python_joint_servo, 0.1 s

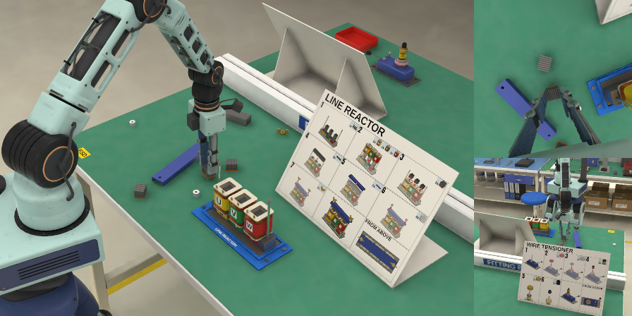R joints -25 47 3 100 -4 33 26, 481 231 49, 0 0 -100, 7 -100 0, 31. Torso joints 410. Base. Camera -105 -1092 1165, 36 71 -61, 89 -45 0
arm.servo_j([-0.435, 0.823, 0.049, 1.745, -0.062, 0.573, 0.453])
arm.gripper.move(0.031)
torso.move(0.410)
base.move(0.000, 0.000, 0.000)

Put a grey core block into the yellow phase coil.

arm.servo_j([-0.430, 0.732, 0.055, 1.754, -0.056, 0.656, 0.449])
arm.gripper.move(0.018)
